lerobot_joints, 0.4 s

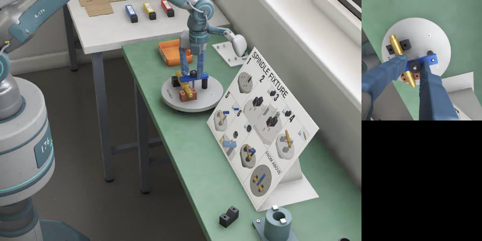R joints -28 49 78 0 53 127, 613 305 114, -1 0 -100, 99 -16 -1, 33. Torso joints 178. Base. Camera 756 -1378 1235, -9 78 -62, 99 12 0
{"j1.pos": -27.5, "j2.pos": 49.2, "j3.pos": 77.9, "j4.pos": 0.3, "j5.pos": 53.1, "j6.pos": 126.7, "grip.pos": 36, "t1.pos": 178.0, "forward.pos": 0.0, "left.pos": 0.0, "turn_left.pos": 0.0}

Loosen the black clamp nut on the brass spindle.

{"j1.pos": -27.5, "j2.pos": 49.1, "j3.pos": 78.1, "j4.pos": 0.2, "j5.pos": 52.7, "j6.pos": 128.8, "grip.pos": 0, "t1.pos": 178.0, "forward.pos": 0.0, "left.pos": 0.2, "turn_left.pos": 0.0}
